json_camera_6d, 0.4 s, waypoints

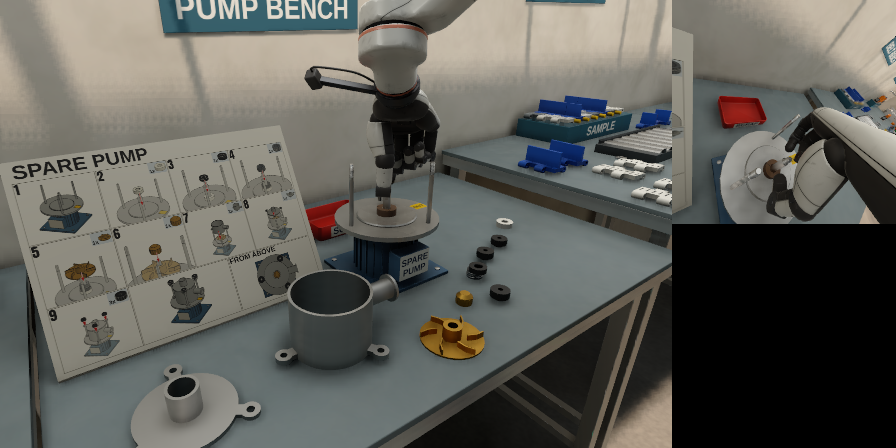R 93 -60 787, 3 91 41, 26 -40 88, 27, tips 24 33 154, 24 100 156, 9 62 105, -14 57 94, -30 56 85. Base. Camera 426, -1 -91 -41
{"arm": {"position": [0.093, -0.060, 0.787], "rotation": [-0.966, -0.078, 0.248, 0.258, -0.399, 0.880], "gripper": 0.027, "thumb": [0.024, 0.033, 0.154], "index": [0.024, 0.100, 0.156], "middle": [0.009, 0.062, 0.105], "ring": [-0.014, 0.057, 0.094], "little": [-0.030, 0.056, 0.085]}, "base": [0.000, 0.000, 0.000]}

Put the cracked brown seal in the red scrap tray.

{"arm": {"position": [0.094, -0.014, 0.807], "rotation": [-0.966, -0.081, 0.246, 0.258, -0.400, 0.880], "gripper": 0.027, "thumb": [0.024, 0.033, 0.154], "index": [0.024, 0.100, 0.156], "middle": [0.009, 0.062, 0.105], "ring": [-0.014, 0.057, 0.093], "little": [-0.030, 0.055, 0.084]}, "base": [0.000, 0.000, 0.000]}
